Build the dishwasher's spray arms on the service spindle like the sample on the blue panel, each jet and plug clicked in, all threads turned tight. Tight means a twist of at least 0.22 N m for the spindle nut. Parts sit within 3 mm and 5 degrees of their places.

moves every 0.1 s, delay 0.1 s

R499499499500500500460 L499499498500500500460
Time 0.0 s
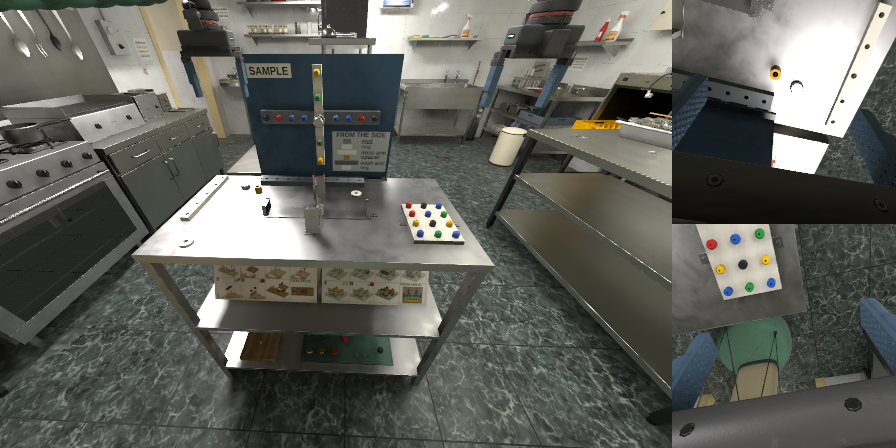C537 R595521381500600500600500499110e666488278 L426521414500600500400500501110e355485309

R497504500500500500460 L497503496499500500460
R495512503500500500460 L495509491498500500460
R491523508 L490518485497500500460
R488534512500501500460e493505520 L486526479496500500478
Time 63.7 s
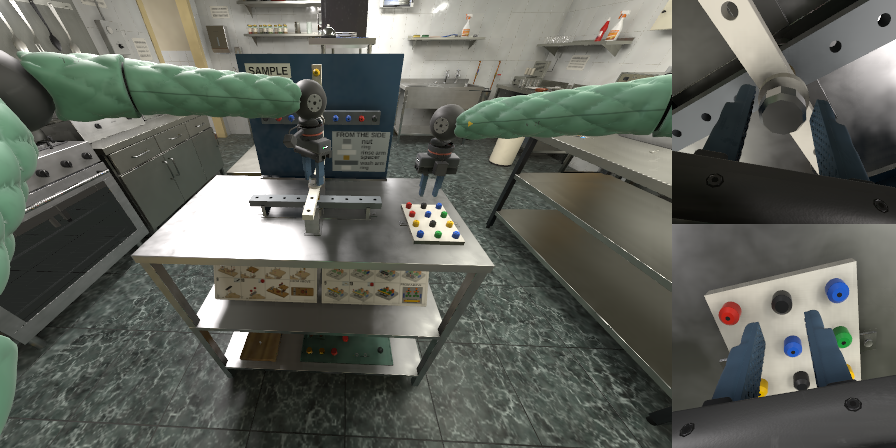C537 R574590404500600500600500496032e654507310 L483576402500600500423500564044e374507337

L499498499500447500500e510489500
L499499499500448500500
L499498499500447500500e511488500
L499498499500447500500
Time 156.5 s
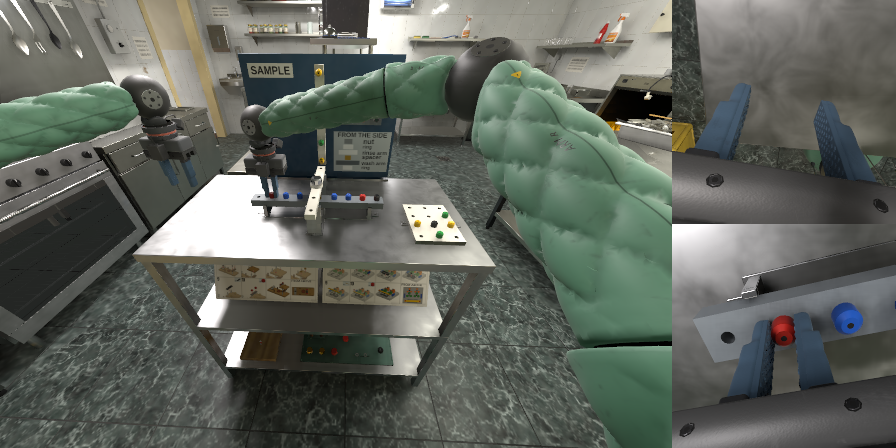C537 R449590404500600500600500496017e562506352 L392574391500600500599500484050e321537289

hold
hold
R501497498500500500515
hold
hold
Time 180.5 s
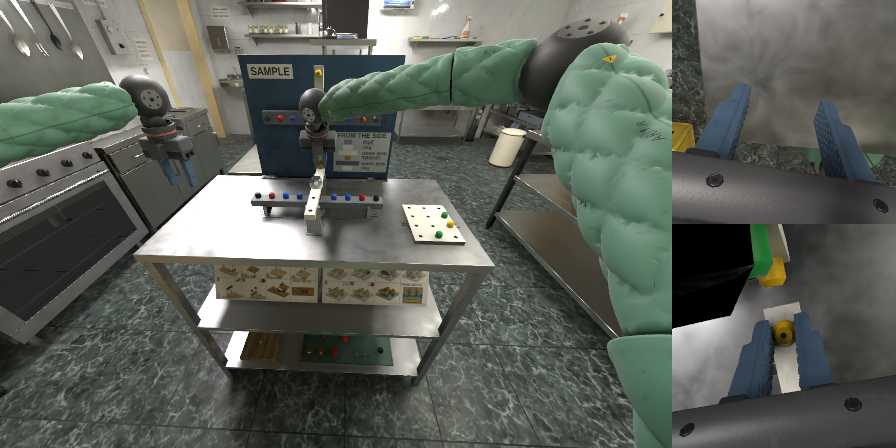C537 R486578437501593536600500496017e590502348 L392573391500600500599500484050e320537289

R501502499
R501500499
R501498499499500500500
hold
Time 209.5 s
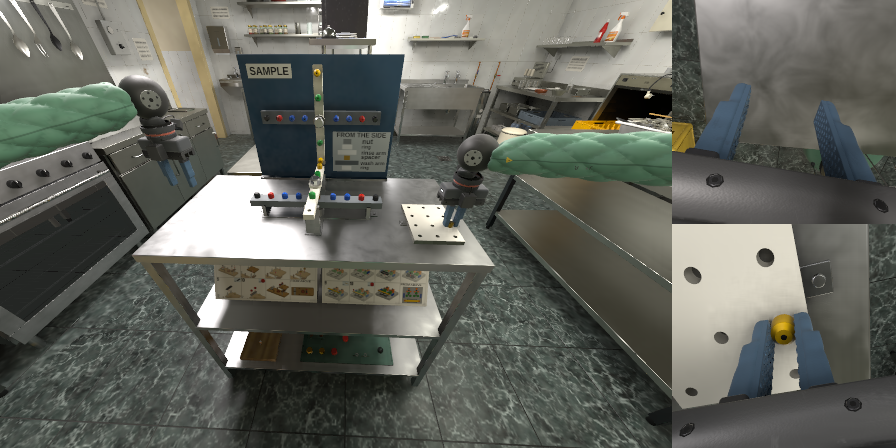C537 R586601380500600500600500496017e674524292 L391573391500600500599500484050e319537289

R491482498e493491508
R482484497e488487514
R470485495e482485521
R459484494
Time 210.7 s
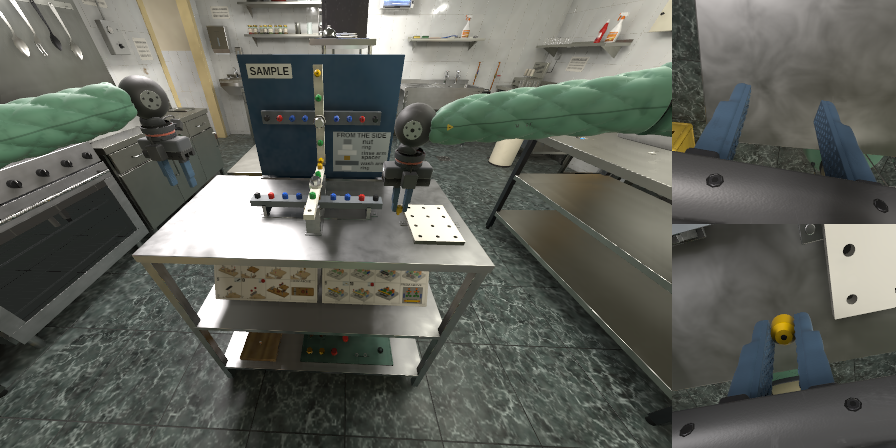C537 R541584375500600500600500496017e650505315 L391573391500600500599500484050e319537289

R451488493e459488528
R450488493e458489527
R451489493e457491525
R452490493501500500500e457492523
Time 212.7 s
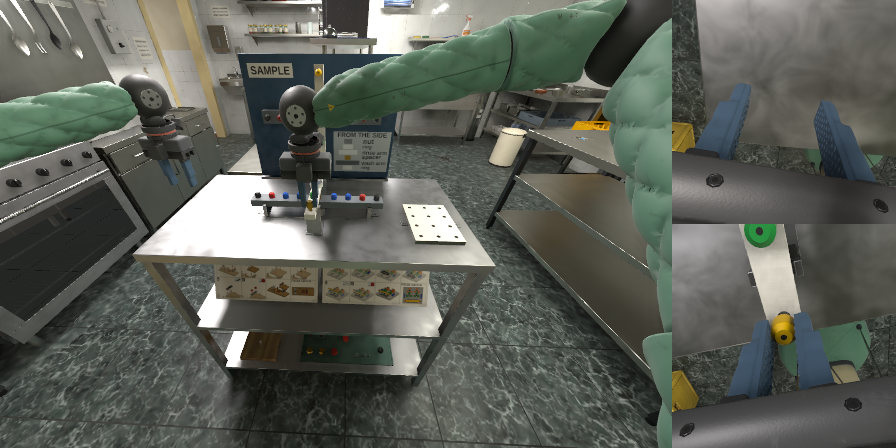C537 R483576368500600500600500496017e603492339 L392573391500600500599500484050e320537289

R501511499
R501512498e494508507
R501512498e494508506
R501511498499500500500e495509506
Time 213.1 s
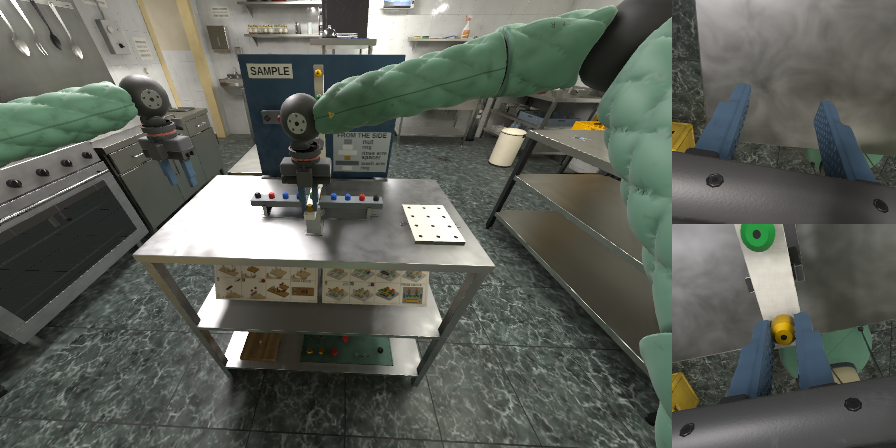C537 R483579368500600501600500496017e602494340 L392573391500600500599500484050e320537289

R501505498
R501499498
R501497498
R501495498
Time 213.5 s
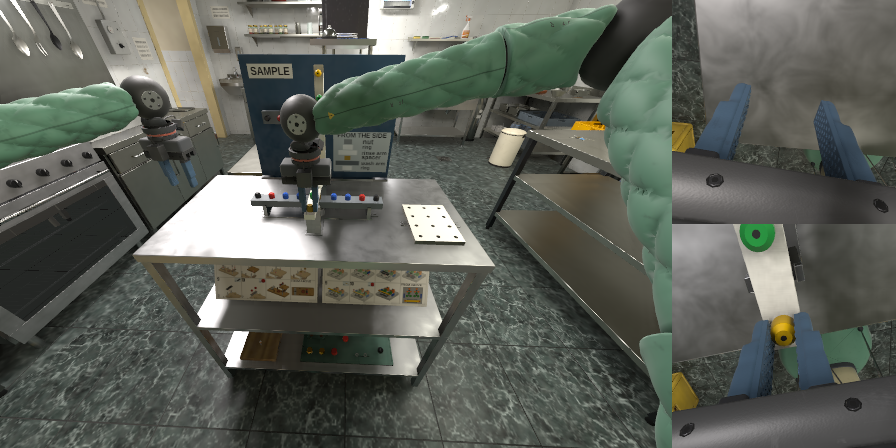C537 R483579368500600500600500496017e603493340 L392574392500600500599500484050e320537289

hold
hold
hold
hold
R501496498500500500535
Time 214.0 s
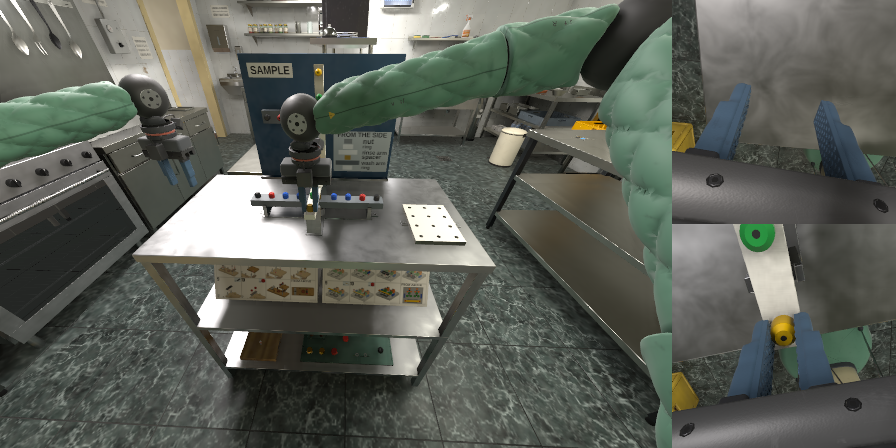C537 R483579368500600501600500496017e603493339 L392573391500600500599500484050e320537288

R501498499
hold
R501500499
R501498499
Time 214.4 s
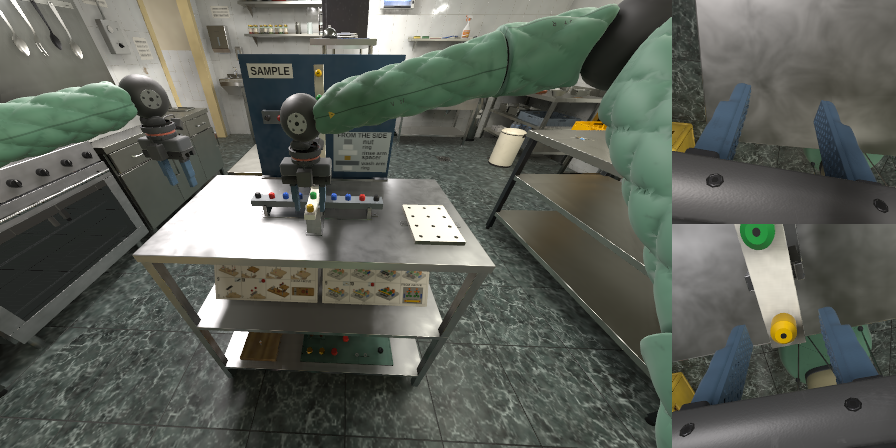C537 R483579368500600501600500496052e603493339 L392573391500600500599500484050e320537289

R501496499
R501490499
R501485500
R501485507e495499501
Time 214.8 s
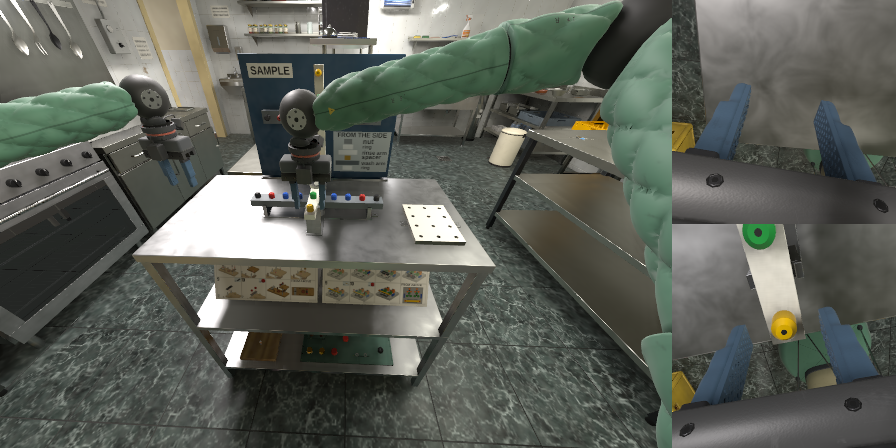C537 R483576368500600500600500496052e603492339 L392573391500600500599500484050e320537289

R502488516e494502503
R502490529e492508507
R503493540e490512510
R503495546e487514512
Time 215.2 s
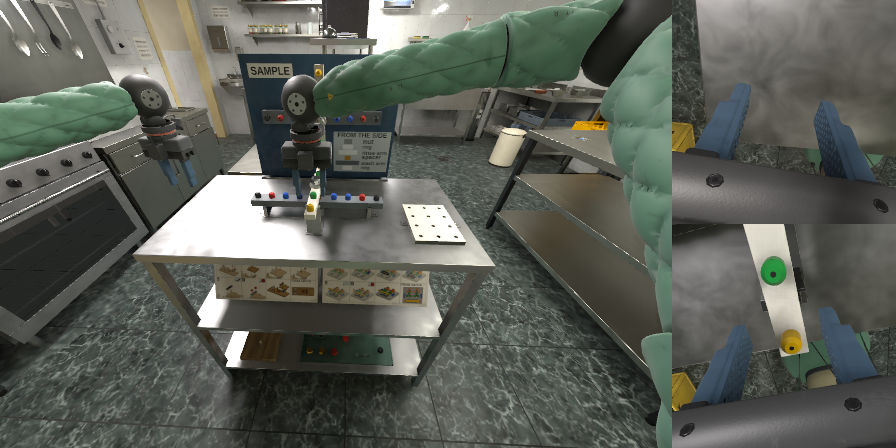C537 R483572378500600500600500496052e602492339 L392573391500600500599500484050e320537289

R503497547e485515513
R503499542e484515513
R503502534e485514511
R502506521
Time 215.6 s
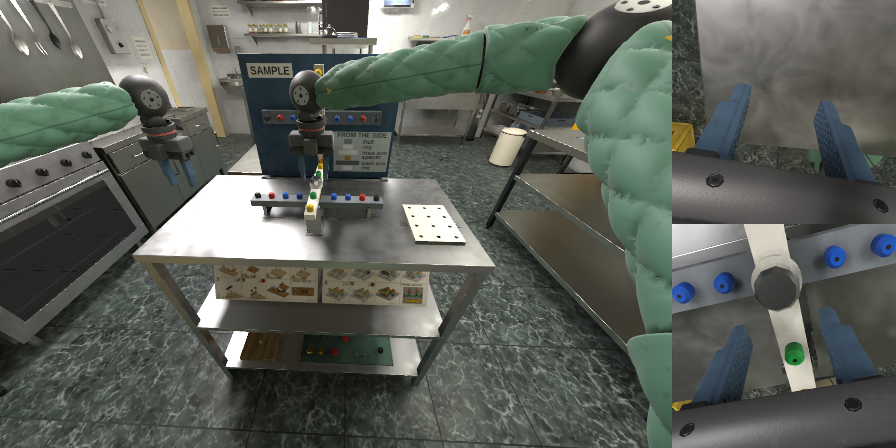C537 R484572397500600500600500496052e598496342 L392574391500600500599500484050e320537288

R502509511
R501510503
R501509500
hold
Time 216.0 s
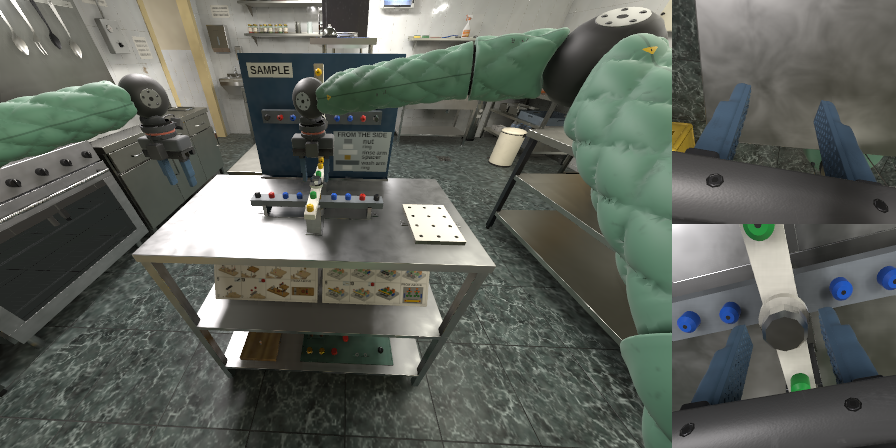C537 R485576402500600500600500496052e597499344 L392573391500600500599500484050e320537288

R501500498
hold
hold
R501499499500500500460
R501499499500500500460
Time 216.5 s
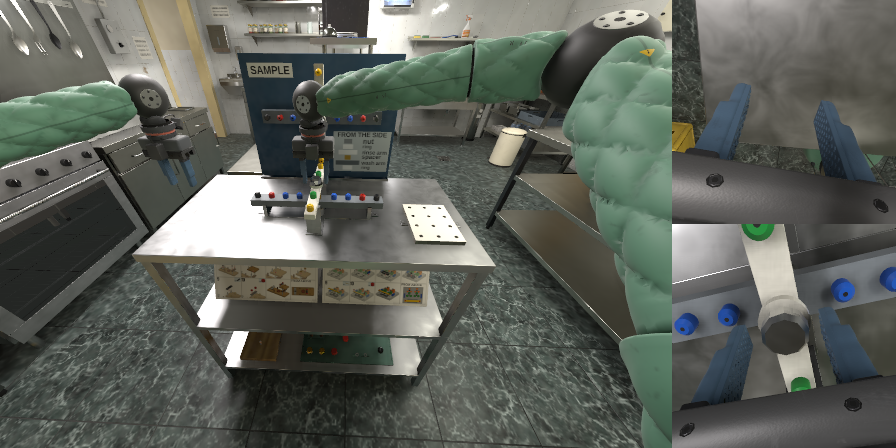C537 R485577402500600500600500496052e597500345 L392573391500600500599500484050e320537288

R501499499500500500460
R501498499500500500464
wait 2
R500498499500501501500
R500498499500506501500
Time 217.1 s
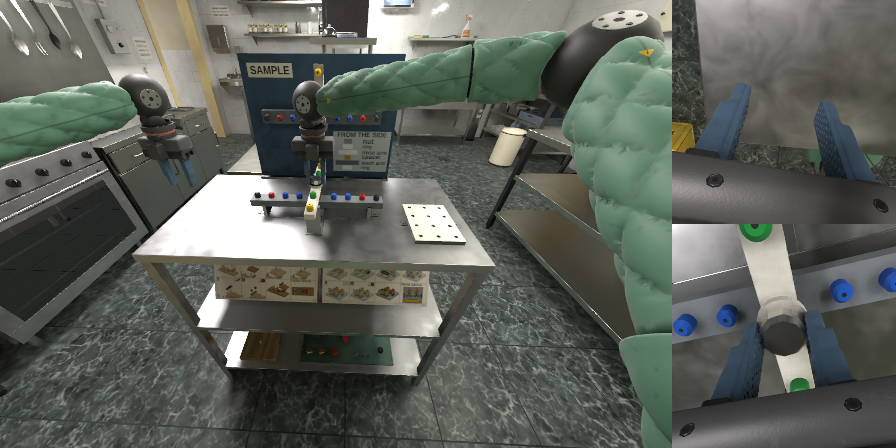C537 R485577402501600500600499496032e596500345 L392573391500600500599500484050e320537288

R500498499500512501500
R500498499500518501500e492498502
R500498499500520501500
R500498499500514500500
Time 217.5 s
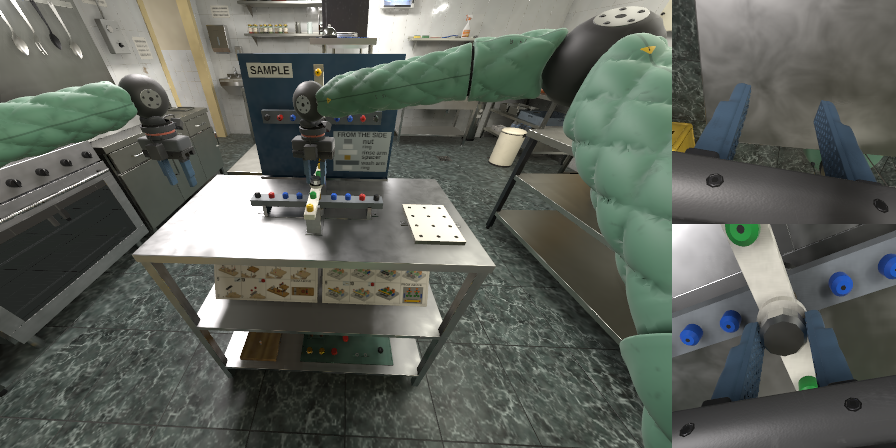C537 R485577402500600500598500480032e596499344 L392573391500600500599500484050e320537288

hold
hold
R500498499500501501527
hold
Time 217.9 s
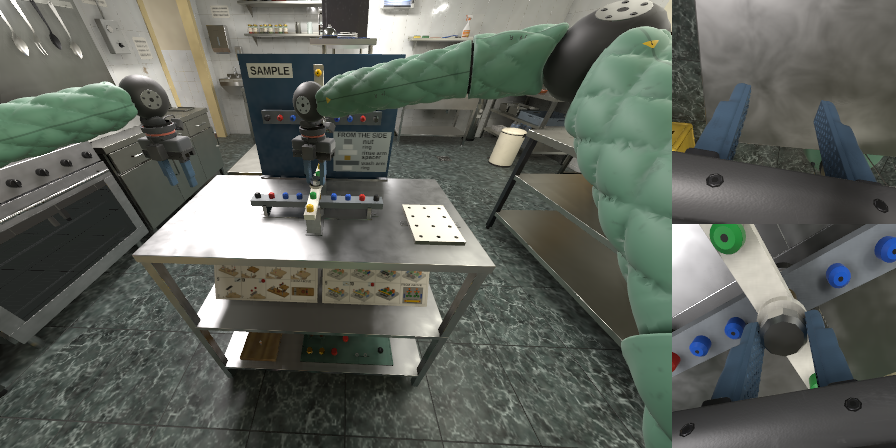C537 R485577402501600500595499469032e595498344 L392574391500600500599500484050e320537288

hold
hold
hold
hold
hold
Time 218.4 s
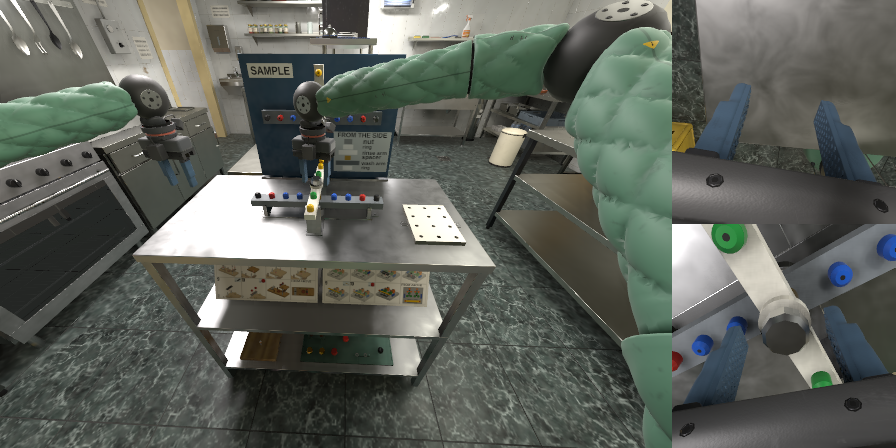C537 R485577402500600500595500468059e596498344 L392573391500600500599500484050e320537288

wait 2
R501497499
R501494499
R502487498
R503480497
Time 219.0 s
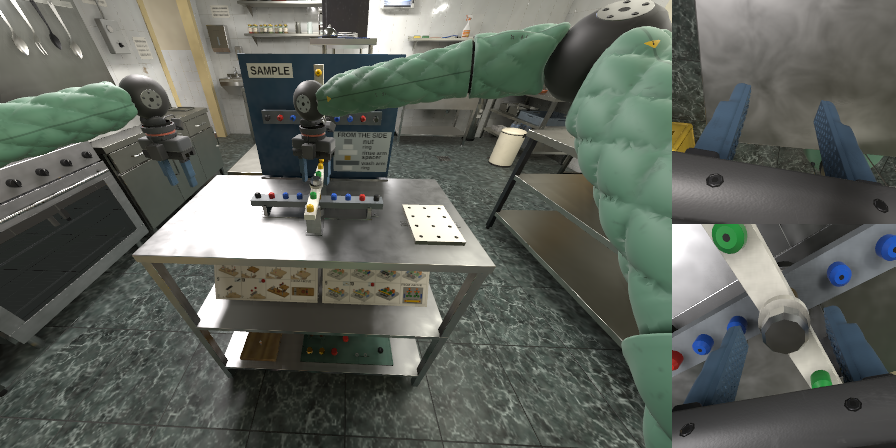C537 R485576402500600500595500468059e596498344 L392573391500600500599500484050e320537288

R508476493
R514475487e508490492
R524475478
R532478469
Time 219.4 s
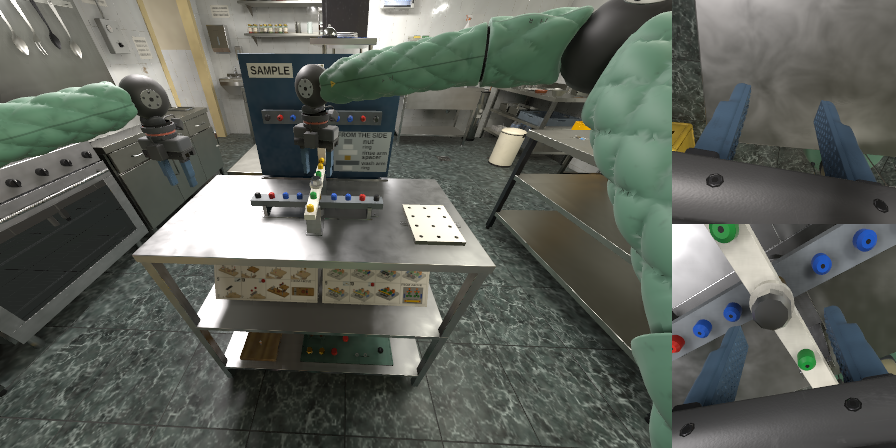C537 R488567399500600500595500468059e600493340 L392573391500600500599500484050e320537288

R538482464
R540487463e536495480
R539490463
R539491462
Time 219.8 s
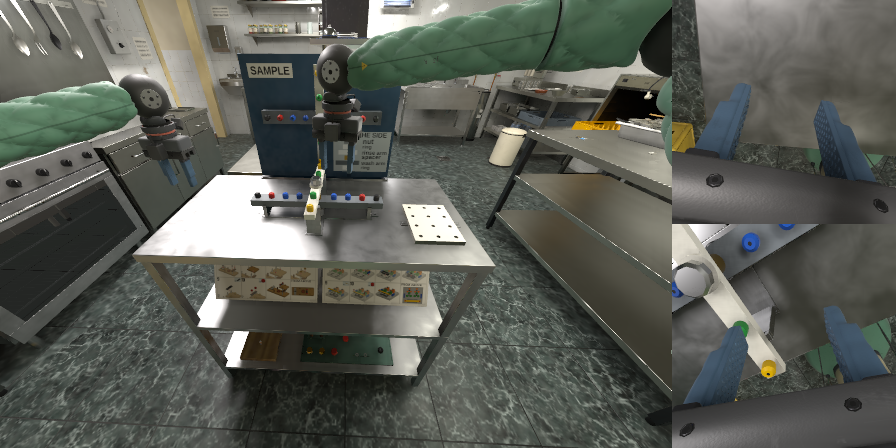C537 R503560385500600500595501468059e616488330 L392573391500600500599500484050e320537289

R541493461
R542494462e538503475
R541495462e536503473
R540495462e536506472
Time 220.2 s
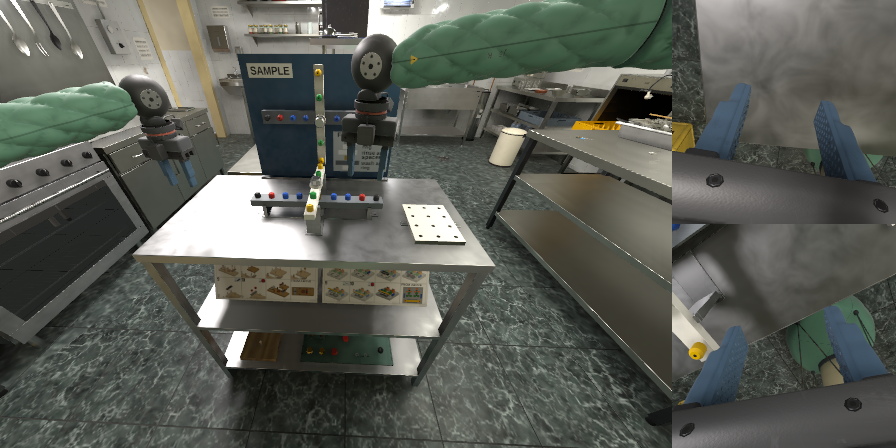C537 R522557367500600500595500468059e640488314 L391573391500600500599500484050e320537289

R537497464e533509474
R533497469
R526498476
R517498484
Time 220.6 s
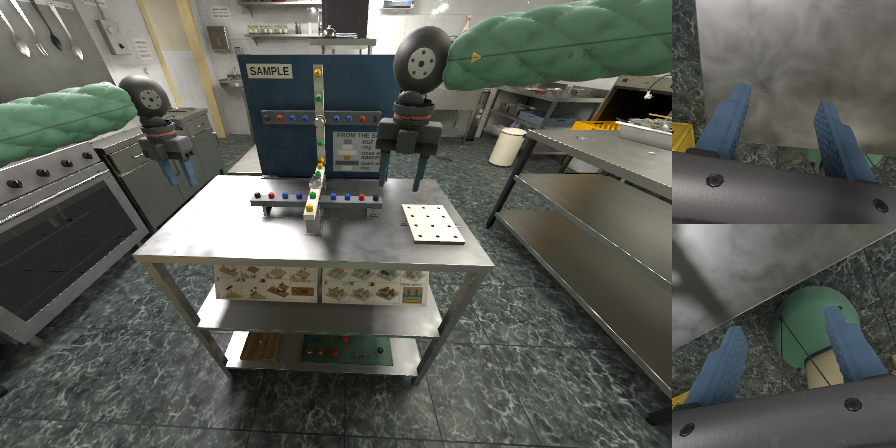C537 R535556354500600500595501468059e651491304 L391573391500600500599500484050e319537289

R508499492
R503499497
hold
hold
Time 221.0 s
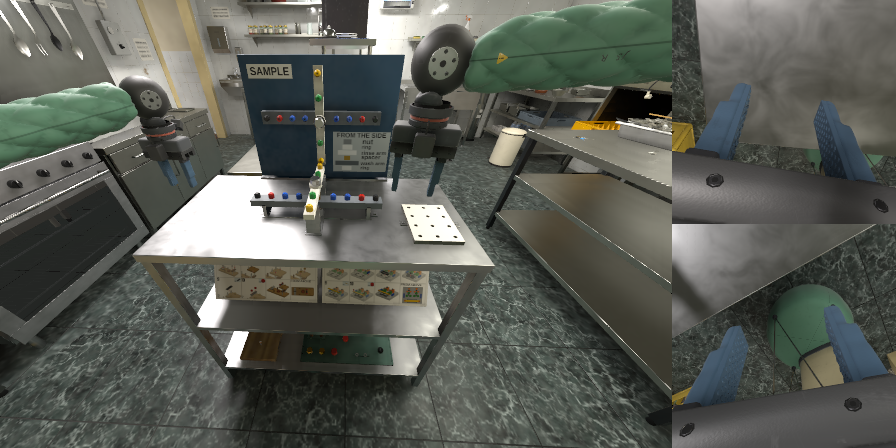C537 R539556350500600500595500468059e655492300 L391573392500600500599500484050e319537289

hold
hold
hold
hold
